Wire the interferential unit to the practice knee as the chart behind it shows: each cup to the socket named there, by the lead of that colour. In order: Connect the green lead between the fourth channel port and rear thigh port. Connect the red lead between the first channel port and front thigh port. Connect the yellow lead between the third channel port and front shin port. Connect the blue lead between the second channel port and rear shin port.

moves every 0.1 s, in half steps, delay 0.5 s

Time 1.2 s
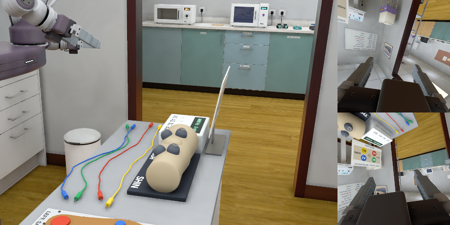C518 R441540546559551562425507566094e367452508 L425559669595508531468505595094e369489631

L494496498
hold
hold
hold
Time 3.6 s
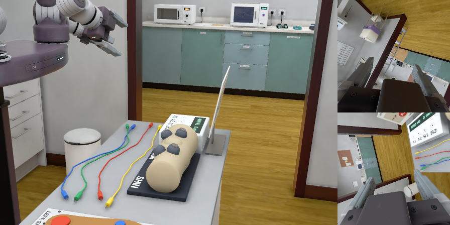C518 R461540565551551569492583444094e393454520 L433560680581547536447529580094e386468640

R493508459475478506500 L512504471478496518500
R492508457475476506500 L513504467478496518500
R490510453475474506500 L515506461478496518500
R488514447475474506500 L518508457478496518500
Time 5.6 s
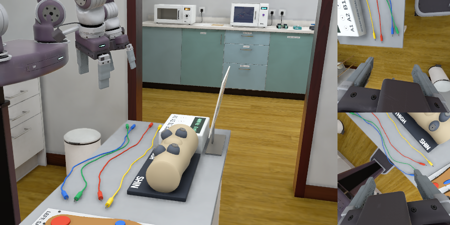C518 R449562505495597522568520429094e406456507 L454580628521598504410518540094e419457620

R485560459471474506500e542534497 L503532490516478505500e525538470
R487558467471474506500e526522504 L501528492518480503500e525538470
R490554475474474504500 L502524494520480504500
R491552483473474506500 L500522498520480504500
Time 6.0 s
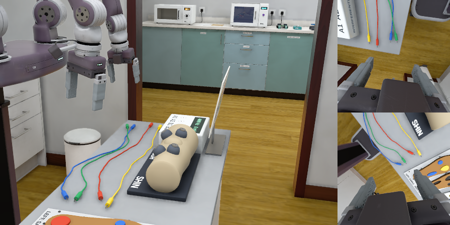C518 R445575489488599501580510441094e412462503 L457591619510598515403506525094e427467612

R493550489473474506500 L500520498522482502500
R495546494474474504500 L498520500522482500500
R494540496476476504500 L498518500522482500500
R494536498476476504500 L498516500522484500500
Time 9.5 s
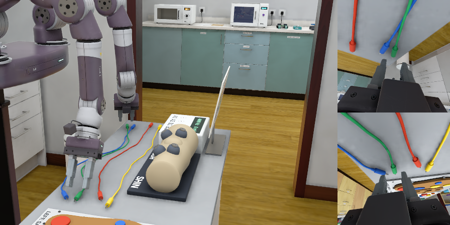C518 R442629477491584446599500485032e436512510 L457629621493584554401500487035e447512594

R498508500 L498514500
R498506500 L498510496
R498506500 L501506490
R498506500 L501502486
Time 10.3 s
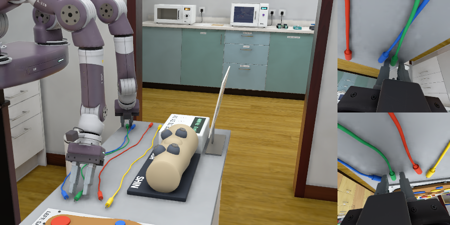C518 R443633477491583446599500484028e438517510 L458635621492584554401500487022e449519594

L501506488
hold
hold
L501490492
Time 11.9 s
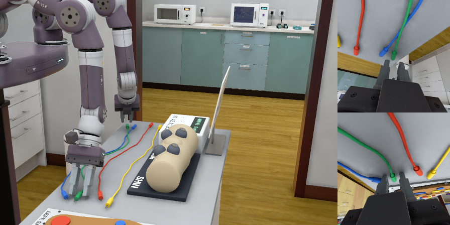C518 R443634477492583445599500484028e438518510 L458628616493584554401500487022e447513590

L497506514
L497508512
L497512508498500500500
L498514502
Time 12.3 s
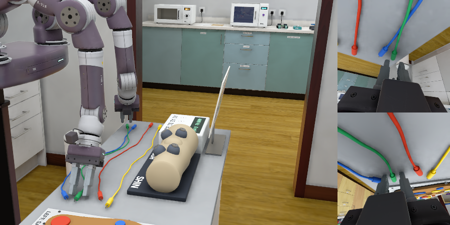C518 R443634477492583445599500484028e438518510 L458630618492584554401500486022e448514591

L500514498500500500500
L501508492
L499504486
L501500482
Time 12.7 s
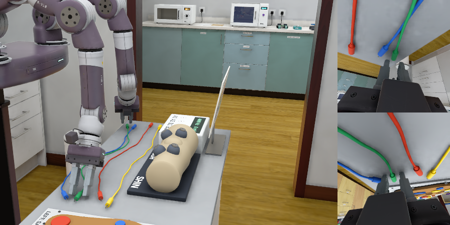C518 R443634477492583445599500484028e438518510 L458632621493584554401500486022e448515594

L501500482
L501500484
L501500488
L500500494
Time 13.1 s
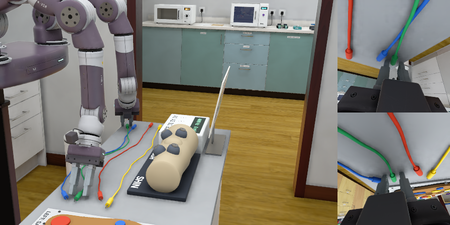C518 R443634477492583445599500484028e438518510 L458634620492584554401500486022e449518594

hold
hold
R498506500502500500472 L500498498500500500478
hold
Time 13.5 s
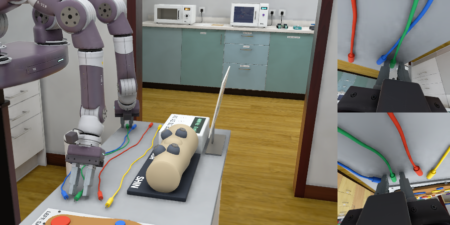C518 R443634477492583445599500484028e438518510 L458635617492584554401500486022e448518591

hold
hold
hold
hold
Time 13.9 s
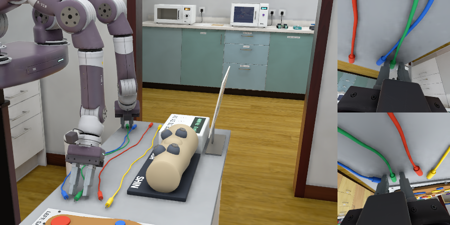C518 R443634477492583445599499484028e438518510 L458635616492584554401500486022e449519590

R492504499 L498498500
R492494499502502500500 L498490500498498498500
R492484499504506496500 L498478500494496496500
R498468500507512489500 L498466500487492491500
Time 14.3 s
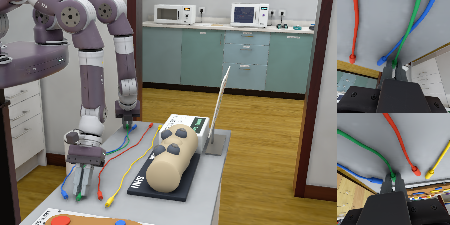C518 R444634477493583445599499484011e437518510 L459635616492584554401500486012e449518590

R500460502509520483500 L500460498481488484500
R504458504510522479500 L502458496477486484500
R505458506512522477500 L507456493475486484500
R511454509514522475500 L513452487475486482500
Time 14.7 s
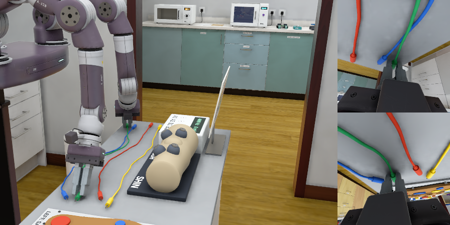C518 R444634477492584446599499483011e437518510 L459633616493585553401501485012e448517590

R517450511514522475500 L520450482475486482500
R521448514514522475500 L526450476475486482500
R530446521516520475500 L531452470473484482500
R540440527518516475500 L539454463473484482500
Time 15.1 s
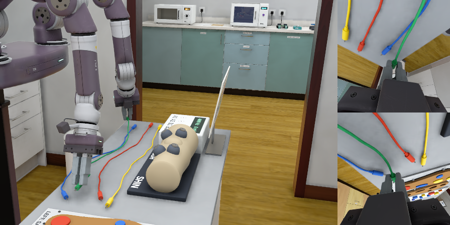C518 R444625477497588453594487469011e433508507 L459625615498592538403509475012e444506596

R550438532518514473500 L546456458475486482500
R561440539520514474500 L550458454475486482500
R570442546522512476500 L552464450473486482500
R578446553524508476500 L557470446474486480500
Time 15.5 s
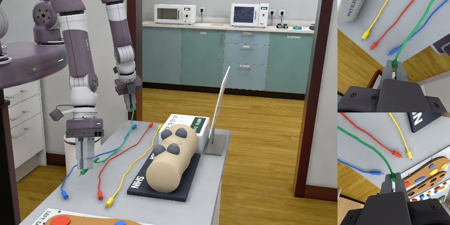C518 R449614480508593463584473452011e425496506 L464614610509597521409516463012e438493602

R582452555526506478500 L559472445474486480500
R584458557526506480500 L557476444473486482500
R587460559526506480500 L557482444473486482500
R587466559528506482500 L554488448474486480500
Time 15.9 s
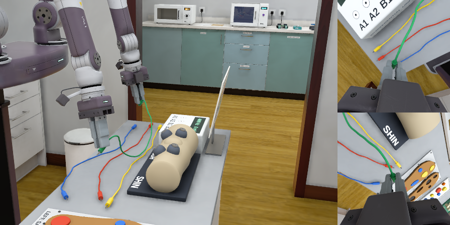C518 R460600488523594475572466439011e419485508 L475604600521598503416520449012e437484603

R589472562530506482500 L552492450474486480500
R587478559529508484500 L548494452476486480500
R586482557531508485500 L544498455476486480500
R580490555535510487500 L540502459474486480500
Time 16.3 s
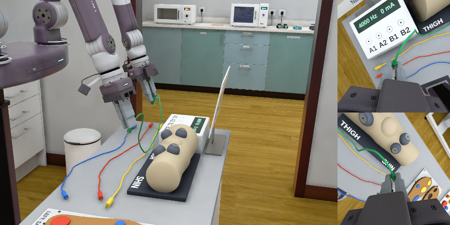C518 R478590500537592490562468429011e421478510 L488599588535593487425519436012e439482602

R572494550535510489500 L533508463474486480500
R562500545533510491500 L529512468474486480500
R553506540535510491500 L524514474474486480500
R538516531535510493500 L515520483475486482500
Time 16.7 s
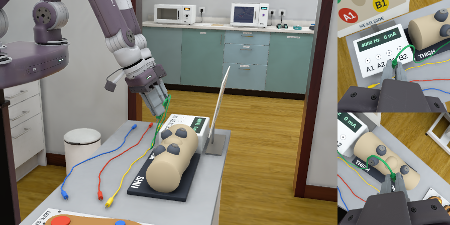C518 R498585513548588507555477419011e430476512 L499597577550583475436516425012e439487600

R524522522531510495500 L507524489477488484500
R513522513524508496500 L500522494483490487500
R504518504514506497500 L498516498489494491500
R498510502506504499500 L496508500494498496500
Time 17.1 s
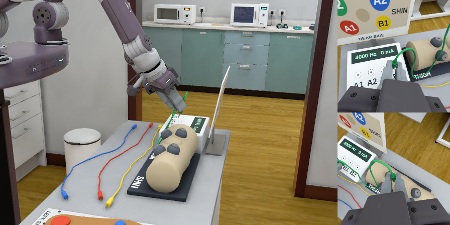C518 R513584524555580525547495412011e438482512 L507599569564569466446508416012e441496598

hold
hold
hold
hold
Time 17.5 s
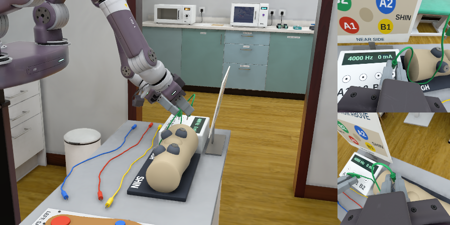C518 R518588528560571537541513410011e442491510 L509604567574556463454501411012e443506596

hold
R492506497502500500500 L494506500
R486514497504502500500 L490516499498498500500
R484516497 L488520497
R486516497502502498500 L490518497
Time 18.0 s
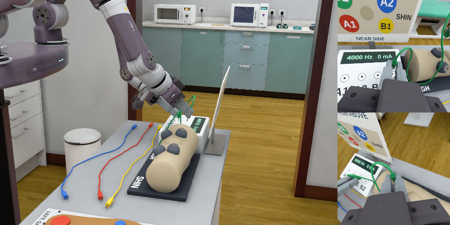C518 R518589528560570537540514409011e443493510 L509605567575555462455500411012e443508596

R490514499 L494516500
R494512501 L496514500
R494510501 L498510500
R494510501 L498508500
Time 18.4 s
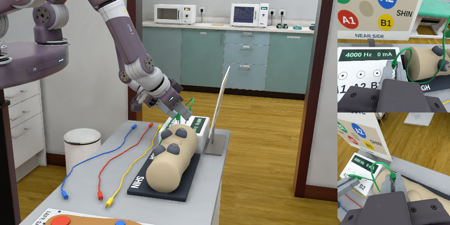C518 R516592528560570538539515409011e443494510 L508607567575554462455499410012e443510596

R496508500 L498508502
R496508500 L498508502
L498504500500500500500
L498504500
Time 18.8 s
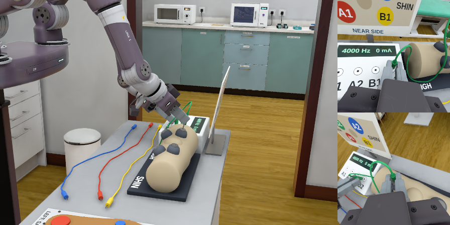C518 R515595528561569538539516409011e443496509 L507611567575554462455499410012e444513595

hold
hold
R494510501 L498510500
R492518501 L498516500
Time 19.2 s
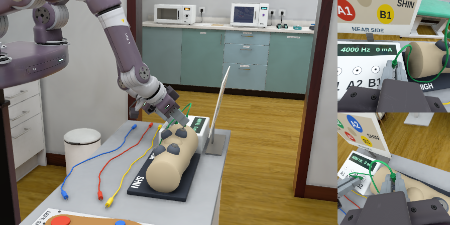C518 R515596528562569538539516409011e444497509 L507613567575554462455499411012e444515595

R490524501 L498522500
R490526501 L498524500
R490532501 L496530500
R488538503 L496534502
L496532500
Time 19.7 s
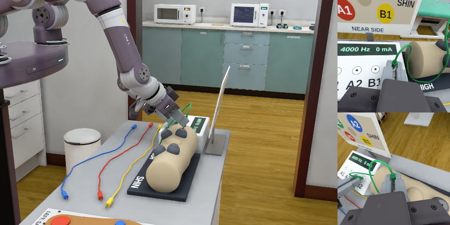C518 R514597528562568538539516409011e444498509 L507613567576553462455499410012e444516595

L496528500
hold
hold
R494516501 L496514502
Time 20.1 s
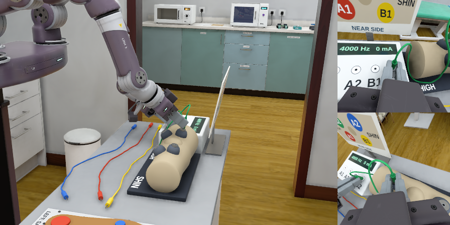C518 R514598528564566539539515409011e445500509 L508615567577551462456500410011e445519595

R496504500 L496502502
R498498500 L496498500
R498496500 L496494500
R498494500
hold
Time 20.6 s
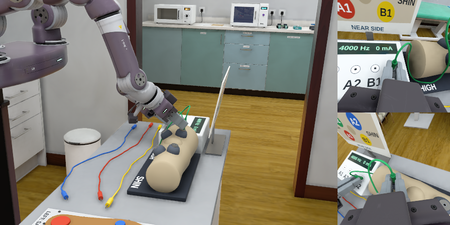C518 R514599528564566539539515409011e445501509 L508615567577550462456500410011e445520595

hold
R498494500500500500520 L496494500498500500520
hold
L496496502500500500500
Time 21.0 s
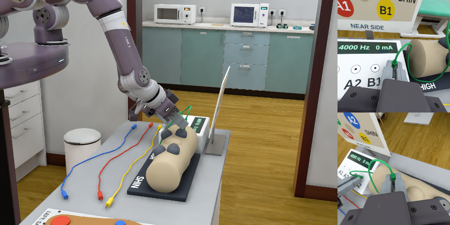C518 R514599528561569538539516409011e444499509 L508615567575554462455499410012e445518595

L498500502
R494498498498498500500 L496498502502502500500
R488490495494496500500 L490494505504504502500
R481482490488494503500 L481488508509508507500
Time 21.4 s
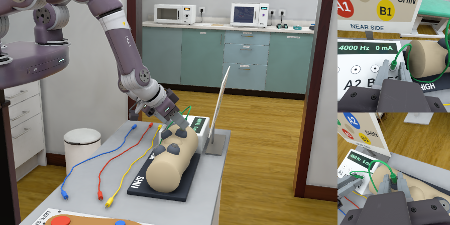C518 R514598528561569538539516409031e444499509 L508615567575554462455499410032e445517595

R475478486480488504500 L473482512517514511500
R471476484474484504500 L471480516523518514500
R469478481471482506500 L472480522525520514500
R464484475469480507500 L471482530527518514500
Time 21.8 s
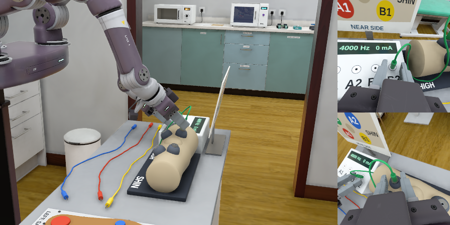C518 R514598527561570538540515409031e444498509 L507614567575555462455500411031e445517595

R460490471469480507500 L471486536527518514500
R455494464467482507500 L470488544527518516500
R449498460467482507500 L472490552529516516500
R445504455467482507500 L473494556531514517500
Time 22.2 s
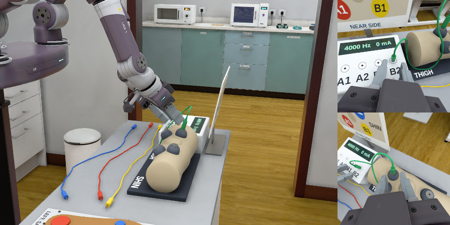C518 R508593524555577531548501412031e441491509 L502611570565566463445508417031e443508597

R442508451467484509500 L473498558531514517500
R438512449469484511500 L473500562529514516500
R436516449469484511500 L475502562529514516500
R436522447469484511500 L477506564531514519500
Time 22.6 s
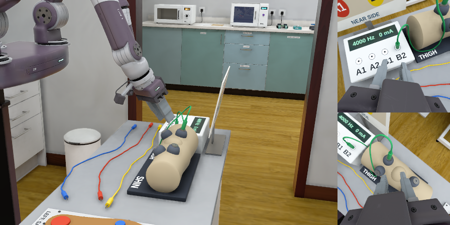C518 R500591517547586519560484422031e437483510 L496608579553579469433517428031e441498601

R434526444469484513500 L479506562531514519500
R436528445469484515500 L481510559529516516500
R440530449471484516500 L483512555529516516500
R446532453470482518500 L486514551529516518500
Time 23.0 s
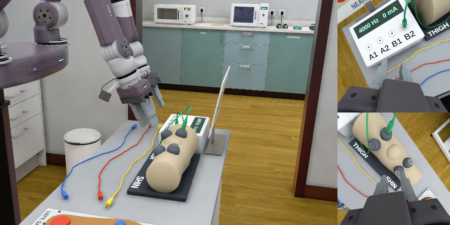C518 R488593506540592504571472435031e432480509 L490608592540590483423523440031e440492605

R449534456472482518500 L486516545529518516500
R455536460474480518500 L489518541527520516500
R459536464474478518500 L489516535527520516500
R464536471476478518500e520530500 L492518529527520514500
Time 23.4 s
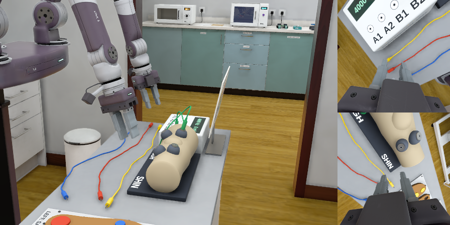C518 R474599494531594486581466452031e425483508 L486610605527596499414524455031e442490608

R470534475478478518500 L494518524525522514500
R476534480478474518500 L492520519525524514500
R481532484481474516500 L495520514525524512500
R485530491483474517500 L495520510523524510500
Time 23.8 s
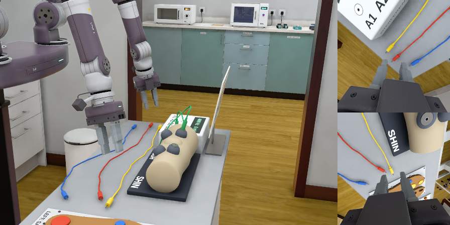C518 R464607485522593471591470472031e423489507 L483614615516597516406520472031e445493608

R489528493483472517500 L496518506523524510500
R492528495483472515500 L496518504523526510500
R494526498485472513500 L498516502521526508500
R496520500487476511500 L498512502518520505500
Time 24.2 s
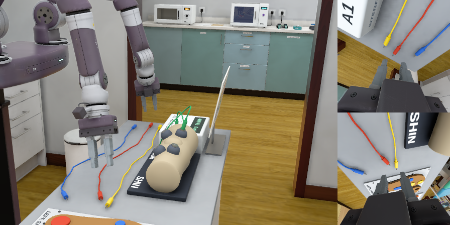C518 R459615480515590459598481494031e427496507 L482618620510594533401513492031e448499605

R496512500491484507500 L498508500514514505500
R496506500496490506500 L498506500508508503500
R498502502498496502500
hold
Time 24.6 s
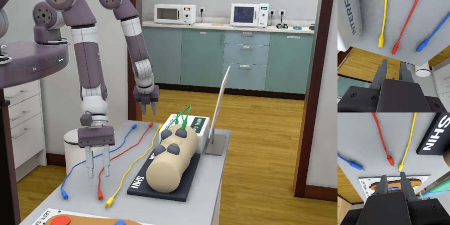C518 R457621478514586451598493516031e431504509 L482623621510588547401504514031e449507600

hold
hold
R500510500500500500496 L500510500500500500496
R502524502 L502524500
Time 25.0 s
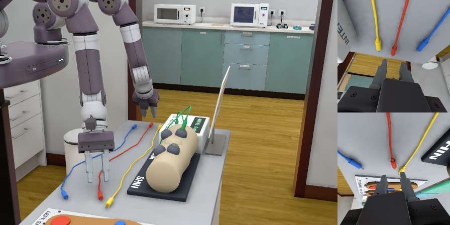C518 R457624478515584447596501528031e433509510 L482625621512584553403500523031e450512597

R502530502 L504532498
R502530502500502500500 L504532498
R500526502 L500526500
R498518500 L498520500
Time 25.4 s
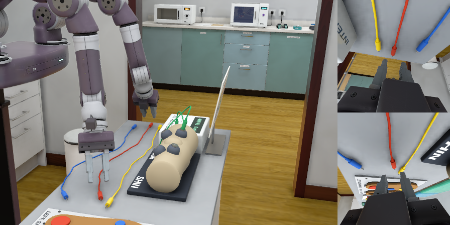C518 R457624478515584447596500527031e433509511 L482625621513584553403500523031e449512597

R498512500 L498514500
R498508500 L498508500
hold
hold
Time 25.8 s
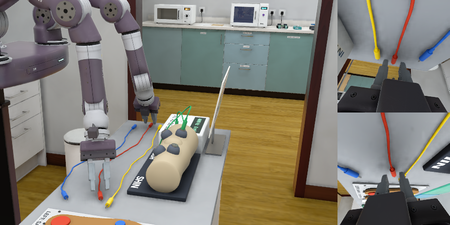C518 R458631479514584447596501527027e434515511 L483632621512584553403500522027e451518596

hold
R498498500500500500473 L498498500500500500473
hold
hold
